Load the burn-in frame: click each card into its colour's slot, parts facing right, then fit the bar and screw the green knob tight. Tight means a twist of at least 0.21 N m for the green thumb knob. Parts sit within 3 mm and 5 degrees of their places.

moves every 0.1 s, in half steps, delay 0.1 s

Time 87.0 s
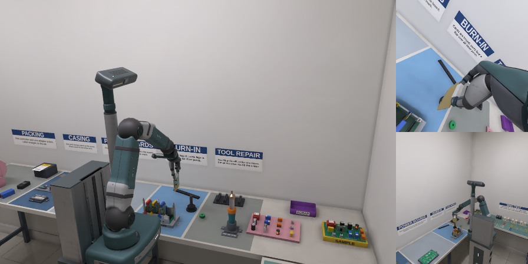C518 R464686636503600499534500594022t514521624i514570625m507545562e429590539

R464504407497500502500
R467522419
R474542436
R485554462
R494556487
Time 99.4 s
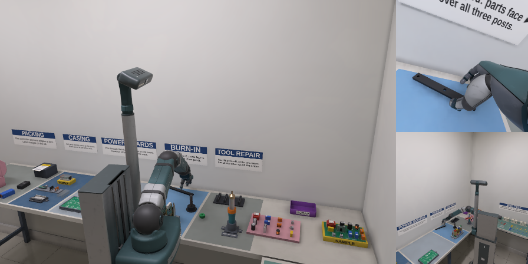C518 R473733696469592523561500579027t515517624i515575625m507543573e460642583

R469518529t500502500i500498500m500500501
R482514516t500499500i500502500
R492508505
hold
Ri500501501
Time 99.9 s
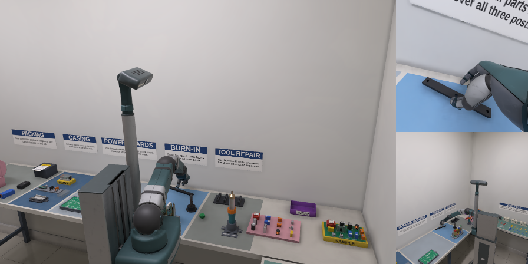C518 R467736701467592524560501580026t515518624i515575625m507543574e458650586

hold
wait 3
R500502500
R500506500
R500510500
R499510498
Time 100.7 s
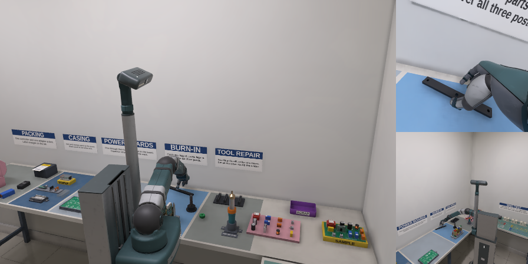C518 R467737701467592524560501580027t515518624i515576626m507543574e458650586

R501510497
R500510500
R500508500
R500508500
R500508500
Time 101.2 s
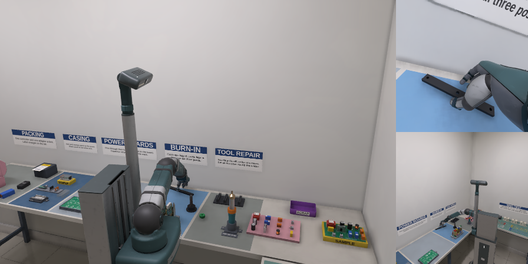C518 R467740701467592524560501580027t515518624i515576626m507543574e458652586

R500510500
R499510498
R499508498
R500506500
hold
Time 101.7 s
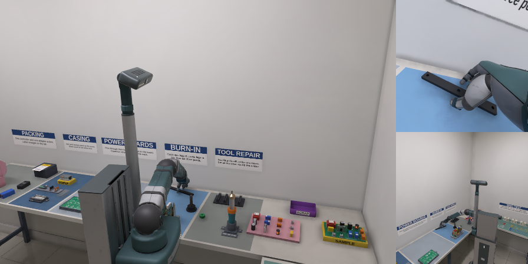C518 R467743701467592524560501580027t515518624i515576626m507543574e458654586

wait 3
Rt500505501i500495500
Ri500494500
R499500498500500500500t500505500
Rt500506500i500494500
R500502500t500506500i500494500
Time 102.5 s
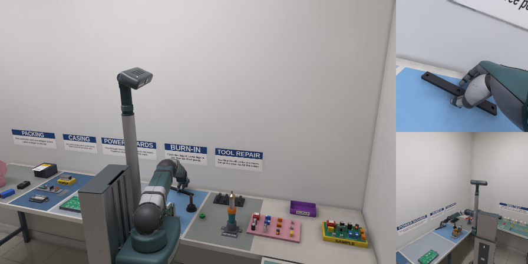C518 R467743701467592524560500580021t515521625i515570626m507543574e458654586

Ri500494500
Rt499506499i500493499
Rt499507499i500493499
Rt499507500i500494500
Rt499503500i500501500
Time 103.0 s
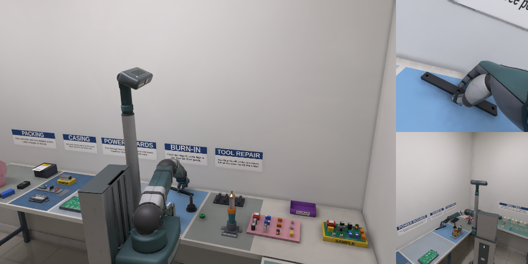C518 R467743701467591524560500580011t516526625i515562625m507543574e458654586

Rt500505499i501497499m500500499
Rt500507498i501495498m500500497
R501498502
R503476501t500508498i501493498m500500497
R502448499t500506499m500500497
R500414496i500494499m500500497
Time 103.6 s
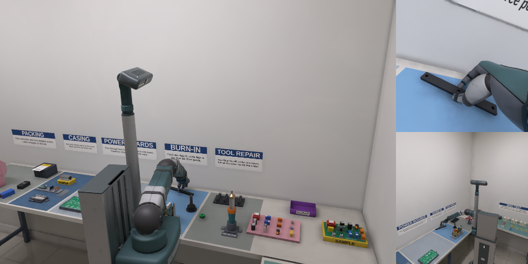C518 R467741701467592524560501580009t515528625i516561625m507543571e458653586

R497394495t500505499i500495499m500500497
R496384490
R495384484
R489396460
R483416432500498500500t501506498i501494498
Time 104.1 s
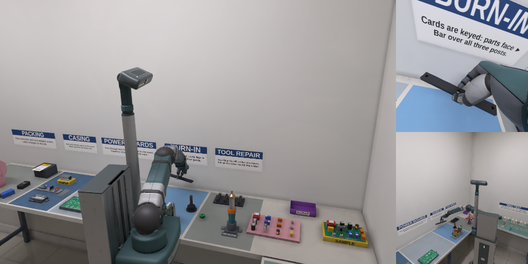C518 R467715699467591524560500580009t515528625i515561626m507543568e457634580

R479448407t501507498i501493498m500501499
R474478391
R472496385497498499500m500501498
R473500382
R473502382498498501500
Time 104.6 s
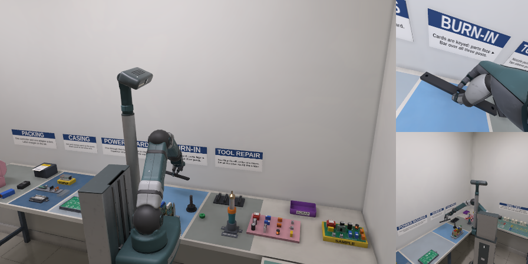C518 R462702678467591525559499581009t515528624i515561626m507544567e454609563

R473502382498498501500
R471502383
R471502383497496499500
R473502387
R474502391500496500500
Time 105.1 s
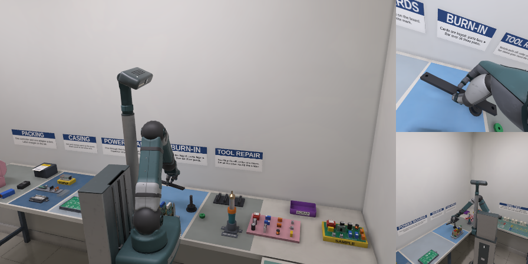C518 R454702644467591524558500582010t515528624i515561626m507545566e450594544

R476502406
R481500425498498501500
R487500449497498499500
R491502470
R494502487t501506499i501494498
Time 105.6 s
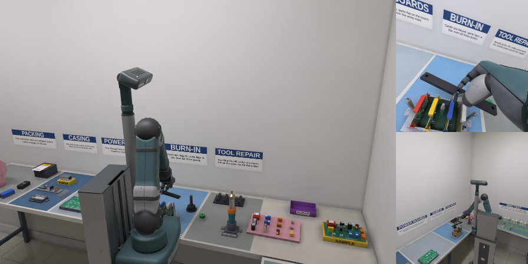C518 R449702623466591523556499583010t515528624i515561626m507545566e448587529

R498500497498500501500t501505499i501495499m500499501
hold
Rm499499502
B501500501
B507500511
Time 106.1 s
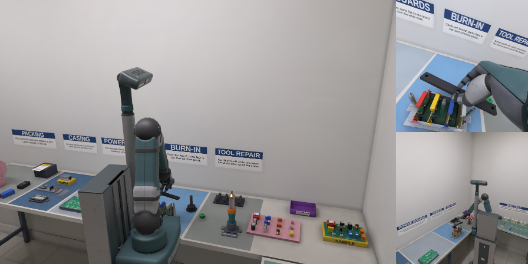C518 R448703620466591522556500583009t516528625i516561626m507544567e448587528

B518500529
R502500499 B528501546
R502500499 B532502553
B529501547
B519501529
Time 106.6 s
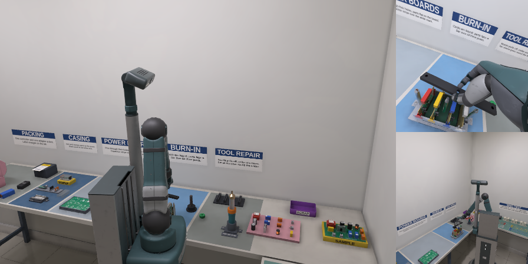C518 R446703620464591518546500589009t516528625i516561626m506543568e455587528

hold
R498498501
hold
R502500499
R502500499
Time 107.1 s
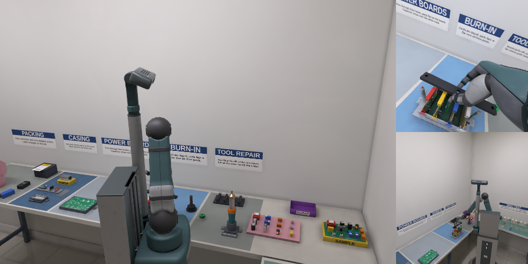C518 R444703620463592516541500591009t516528625i516561626m506543568e459587529

hold
hold
Rt501506499i501493498
Rt501507499m500501499
hold
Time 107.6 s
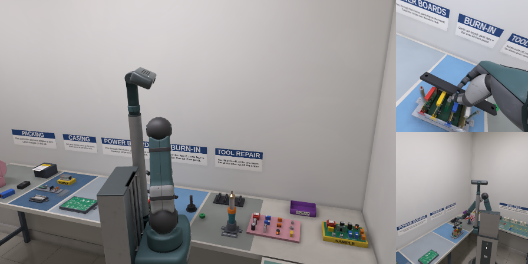C518 R444703620463591516541500591009t516528625i516561626m506543567e459587529

R500500500
R490510499502496499500m500500499
R480522498503492498500
R478524500502492496500
R486516500501494497500
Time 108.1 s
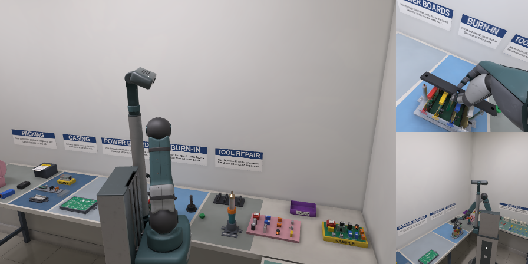C518 R442706620464592516538499593009t516528625i516561626m506544566e458588531

R493508500502496499500
hold
hold
Rt500505499i500495499
Rm500500501
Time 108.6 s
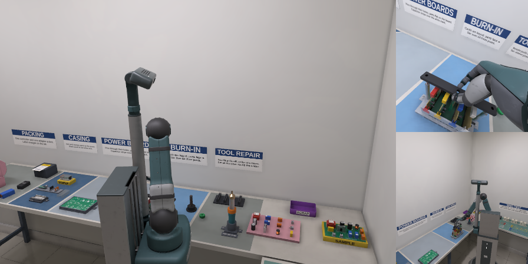C518 R441707620464592516536498593009t516528625i516561626m506544566e457589533

Ri500495498
Rm500500502
hold
hold
hold
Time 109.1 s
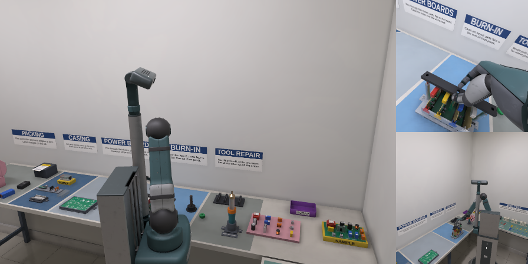C518 R440707620464592516536498593010t516528625i515561625m506544568e457589533

hold
hold
R500500500497500499500
R500502500495496496500
R500504500495496496500
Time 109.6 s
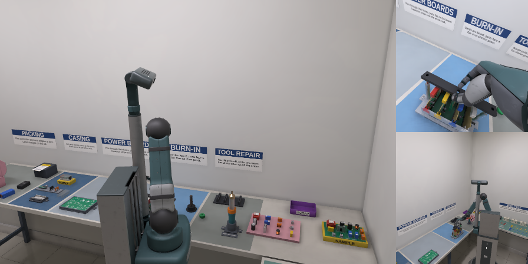C518 R440707620464592515535498594010t516528625i515561625m506544568e457589533

R500506500496498498500
R500508500
R500510500
R500510500
R500510500
